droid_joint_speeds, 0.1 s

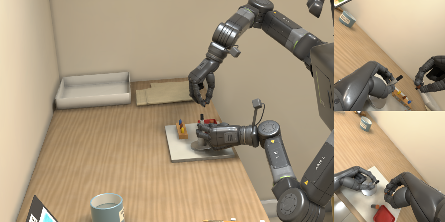R joints 138 52 -114 123 -94 64 -127, 457 -171 152, -7 -5 -100, 94 32 -8, 1, tips 15 38 124, 24 55 125, 6 53 126, -10 42 60, -21 40 54. L joints 43 13 -74 118 -38 -71 152, 466 -115 82, 55 -83 -9, -83 -55 0, 6, tips 15 -35 124, 24 -56 126, 6 -57 126, -10 -43 56, -22 -42 51. Torso joints 183. Base. Camera 558 1551 741, 1 -94 -34, -100 1 -6

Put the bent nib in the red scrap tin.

[0.13, -0.11, -0.17, -0.01, -0.02, 0.79, 1.14, 1.00, 0.000, 0.000, 0.000, 0.000, 0.000, 0.000, 0.000, 0.000, 0.000, 0.000, 0.000, 0.000, 0.000, 0.000, 0.000, 0.00, 0.00, 0.00, 0.00, 0.00, 0.00, 0.00, 1.00, 0.000, 0.000, 0.000, 0.000, 0.000, 0.000, 0.000, 0.000, 0.000, 0.000, 0.000, 0.000, 0.000, 0.000, 0.000, 0.000, 0.000, 0.000, 0.00]
